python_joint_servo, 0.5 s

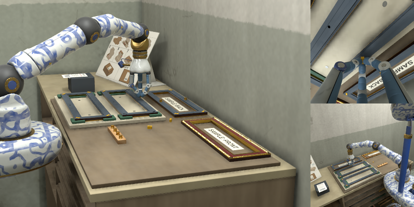R joints -20 60 30 47 -26 78 27, 593 330 69, 0 0 -100, 97 26 0, 3, tips 0 -8 147, 10 6 147, -8 4 146. Torso joints 518. Base. Camera 33 -1664 554, 29 92 -25, 95 -30 0
arm.servo_j([-0.353, 1.054, 0.526, 0.819, -0.462, 1.353, 0.476])
arm.gripper.move(0.003)
arm.move_thumb(0.000, -0.008, 0.147)
arm.move_index(0.010, 0.006, 0.147)
arm.move_middle(-0.008, 0.004, 0.146)
torso.move(0.518)
base.move(0.000, 0.000, 0.000)

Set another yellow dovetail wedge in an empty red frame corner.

arm.servo_j([-0.352, 1.053, 0.527, 0.821, -0.461, 1.352, 0.476])
arm.gripper.move(0.000)
arm.move_thumb(0.000, -0.002, 0.144)
arm.move_index(0.003, 0.000, 0.143)
arm.move_middle(-0.005, 0.002, 0.144)
base.move(0.000, 0.102, 0.003)
